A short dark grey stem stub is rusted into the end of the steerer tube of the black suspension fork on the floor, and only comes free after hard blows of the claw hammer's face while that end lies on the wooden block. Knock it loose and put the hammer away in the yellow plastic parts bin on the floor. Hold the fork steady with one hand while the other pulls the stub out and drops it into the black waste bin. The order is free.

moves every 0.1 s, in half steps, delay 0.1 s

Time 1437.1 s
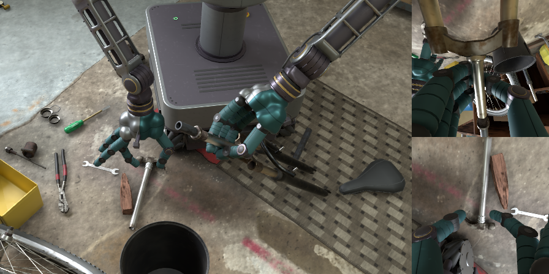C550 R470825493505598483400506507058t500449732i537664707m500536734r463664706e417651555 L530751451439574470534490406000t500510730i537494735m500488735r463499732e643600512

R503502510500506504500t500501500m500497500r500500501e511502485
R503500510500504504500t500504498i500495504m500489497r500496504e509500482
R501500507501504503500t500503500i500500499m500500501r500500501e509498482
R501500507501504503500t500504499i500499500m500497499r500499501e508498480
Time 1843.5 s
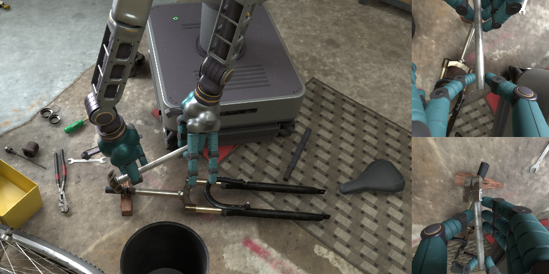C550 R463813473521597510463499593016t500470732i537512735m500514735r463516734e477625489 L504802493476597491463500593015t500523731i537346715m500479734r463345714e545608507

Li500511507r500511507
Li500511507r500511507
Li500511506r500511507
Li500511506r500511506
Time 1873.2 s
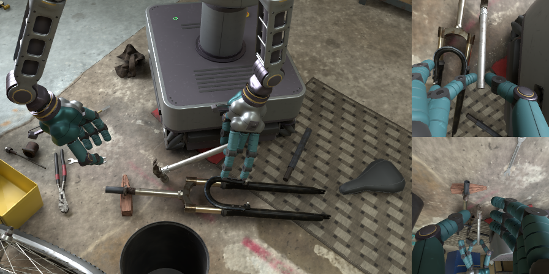C550 R433795479545589510480499598049t500460732i537538734m500537734r463537734e439619497 L541805500474596495480500598015t500524731i537375732m500481734r463375732e555610505

R603512512507496503500t500503500i500499500m500499500r500498500e571506469
R603514512508496501500t500501500m500498500
R606514511508496501500t500502500i500499500m500499500r500498500
R605516513508496501500t500507498i500496499m500496499r500496499
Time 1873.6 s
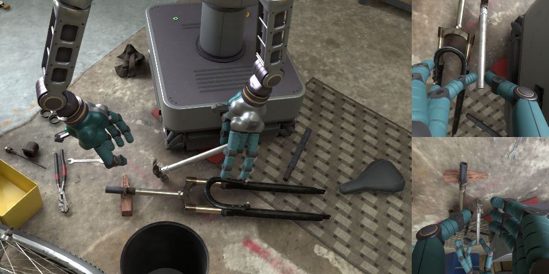C550 R453798481544588515478495597045t500462731i537537734m500536734r463535734e451618491 L541805500474596495480500598015t500524731i537375732m500481734r463375732e555610505

R607514509506496500500t500501500i500499500m500499500r500499500
R603516512507496499500t500501500r500499500
R597522516504496500500t500503500i500499500m500498500r500498500
R586530518503496499500t500499500i500501500m500501500r500501500
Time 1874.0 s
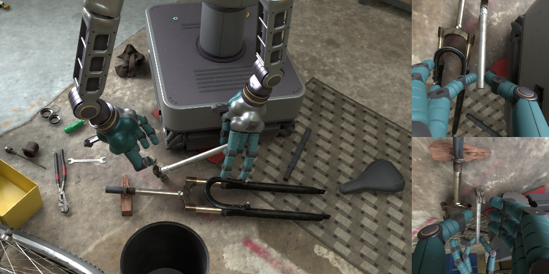C550 R474802484543588521475489596041t500465731i537535734m500534734r463533734e465620488 L541805500474596495480500598015t500524731i537375732m500481734r463375732e555610505

R573536523t500502500i500499500m500499500r500499500e547542517
R558536522500500500500t500498501i500499501m500501501r500502501e537542520
R544530518
R531522513
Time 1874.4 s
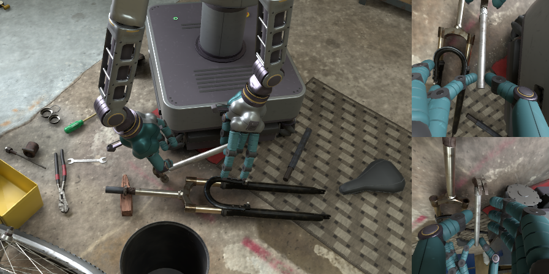C550 R490810488543587524473487596039t500465731i537534734m500533734r463532734e475627491 L541805500474596495480500598015t500524731i537375732m500481734r463375732e555610505

R517512507r500501500
hold
hold
hold
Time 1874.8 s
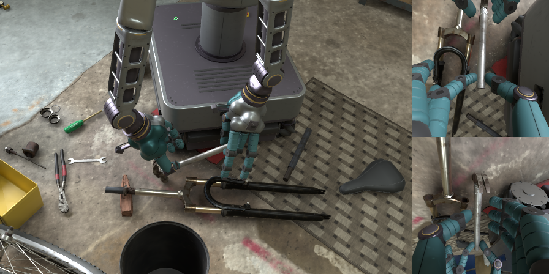C550 R494813490543587523474488596041t500464732i537534735m500534735r463534735e477630492 L541805500474596495480500598015t500524731i537375732m500481734r463375732e555610505

hold
R506510502498508495500t500501500i500499500m500498500r500498500
R511524505495514491500t500504499i500497499m500497499r500497499
R517536511497512492500t500501500i500499500m500499500r500499500
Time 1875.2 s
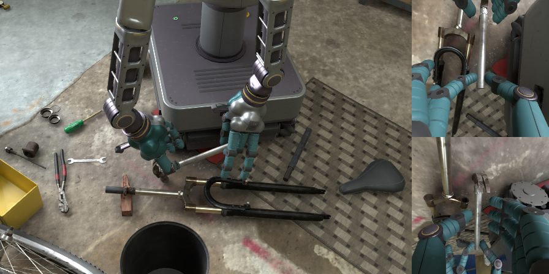C550 R494814489544587522475488596041t500464732i537534735m500534735r463534735e475631493 L540805500474596495480500598015t500524731i537375732m500481734r463375732e555610505

R520534508i500499500m500499500r500499500
R521532506
R521530506e496534531
R519526508e475526529
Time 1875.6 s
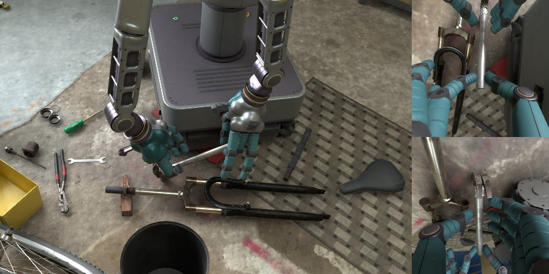C550 R498821491549585519479490597038t500466732i537532735m500532735r463532735e474640501 L541805500474596495480500598015t500524731i537375732m500481734r463375732e555610505

R512518503e463518528
R506508500496502500500e468512521
R503502499e477508514
R502500501e487506510
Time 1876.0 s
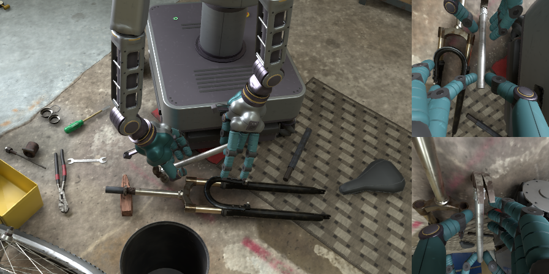C550 R501826492548586518480490597038t500466732i537532735m500532735r463532735e468644506 L540805500474596495480500598015t500524731i537375732m500481734r463375732e555610505

Re495506507
hold
hold
hold
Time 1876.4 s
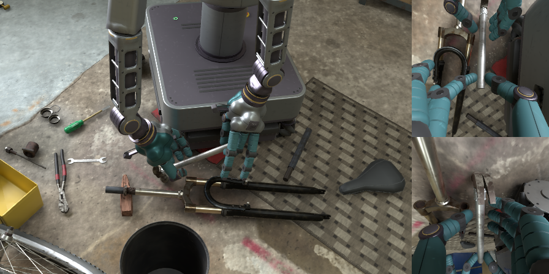C550 R501826492548586518480491598038t500466732i537532735m500532735r463532735e466644506 L540805500474596495480500598015t500524731i537375732m500481734r463375732e555610505

Rt500504500i500495500m500495500r500495500
hold
Rt500504500i500495500m500494500r500495500
Rt500504500i500495500m500494500r500495500
Rt500504500i500495500m500495500r500495500
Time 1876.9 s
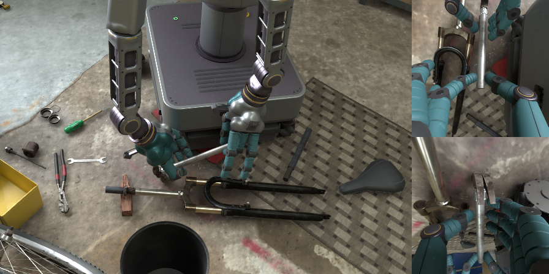C550 R501826492548586517480491598029t500469732i537527735m500526735r463527735e466644506 L540805500474596495480500598015t500524731i537375732m500481734r463375732e555610505

Rt500504500i500495500m500494500r500495500
Rt500504500i500495500m500494500r500495500
Rt500504500i500495500m500494500r500495500
Rt500500501i500495500m500494500r500495500
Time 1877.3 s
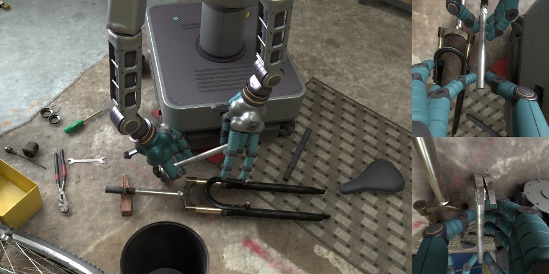C550 R501826492548586517480491598018t500474732i537521735m500520735r463521735e466644506 L541805500474596495480500598015t500524731i537375732m500481734r463375732e555610505

Rt500499500i500495500m500500499r500500499
Ri500495500m500500499r500500499
Rt500501499i500499500m500498499r500498499
Rt500509497i500497498m500493498r500494498
Rt500516495i500494497m500490497r500491498
Rt500520492i500491496m500488496r500489496
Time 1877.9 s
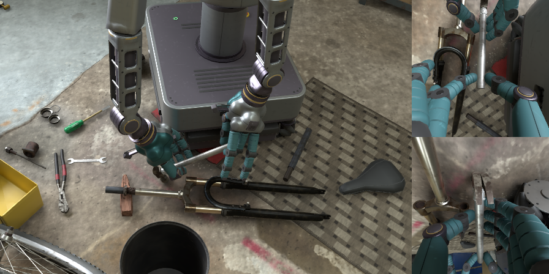C550 R501826492548586517480491598015t500474732i537517734m500518735r463519734e466644506 L540805500474596495480500598015t500524731i537375732m500481734r463375732e555610505

hold
Ri500491496r500489496
Rt500518493
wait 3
Lt500481492m500526489
R500492500
hold
hold
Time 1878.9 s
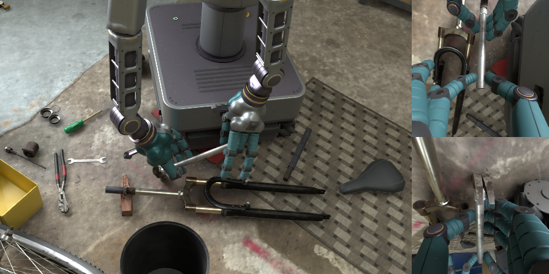C550 R501827492548586517480491598014t500475731i537516734m500517735r463519734e466645507 L540805500474596495480500598015t500524731i537375732m500480734r463375732e555610505

hold
R496486498500500504500 L499496502
R493476497498500510500 L497494501
R485464494498498516500 L494492500500498500500
R480454492498498521500 L490492498
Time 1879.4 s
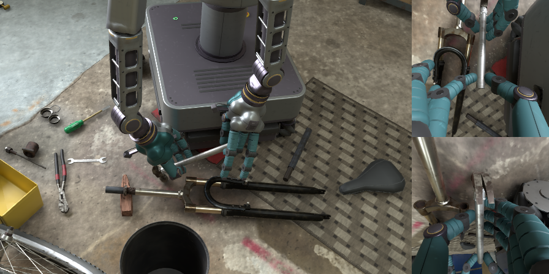C550 R500825492546587517481491598014t500475731i537516734m500517735r463519734e466641503 L540805500474596495480500598015t500524731i537375732m500480734r463375732e555610505

R475450488498496525500 L486492497500498500500
R471444486498494525500 L482492497498498499500
R466444482498494525500 L476492496498496499500
R463448480499492523500 L469492496500494500500
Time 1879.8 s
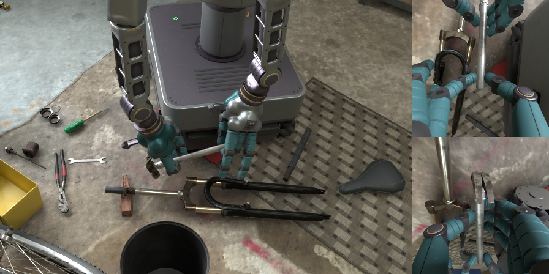C550 R495818490531594515480491598014t500475731i537516734m500517735r463518734e467625491 L537804499474596494478500598015t500524731i537375732m500480734r463375732e553609505

R462458478499492519500 L466494493500494500500
R460466475500492515500 L464494492500494500500e488498504
R460474477500492511500 L462494493500494500500e488500504
R462478478501490509500 L464494492500494500500e487500505
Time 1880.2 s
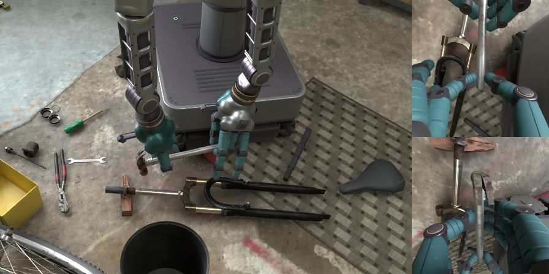C550 R488810486517598514477491597014t500475731i537516734m500517735r463519734e473614484 L530803498474596493474500597015t500524731i537375732m500480734r463375732e549608506

R461484480500490504500 L464496494498494499500e484502507
R462488476499492502500 L464496494498494499500e484502508
R462492478499492502500 L462496493500494500500e484504508
R462492476499492502500 L464496492500494500500e486504507
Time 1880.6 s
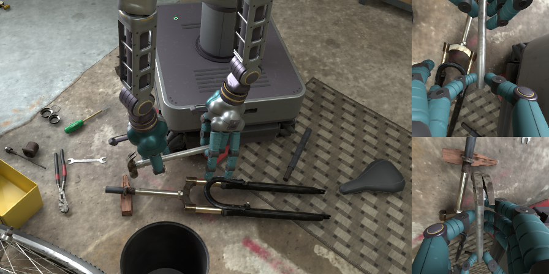C550 R480808482513598515471490595014t500475731i537516734m500517735r463519734e476613482 L523803496475596492469500595015t500524731i537375732m500480734r463375732e545607507

R463494479499492502500 L466498493500494500500e491506505
R467498480500492500500 L467500495e498508504
R470502483501492498500 L474498496500496500500e508508501
R476504486502494496500 L479498498500496500500e516508498
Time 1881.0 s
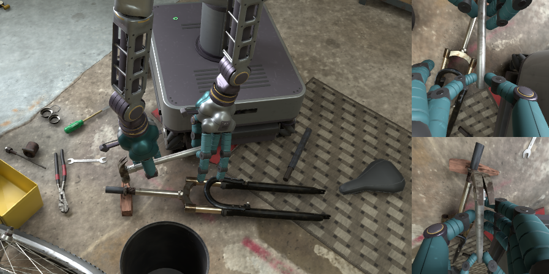C550 R474809477513598516465490593014t500475731i537517734m500517735r463518734e476614483 L515803494475597491466500594015t500524731i537375732m500480734r463375732e542607508

R482506491500496494500 L487498499e514508497
R488504493500498494500 L494498500e512508498
R493500497 L497498501e509506499
Le509506499
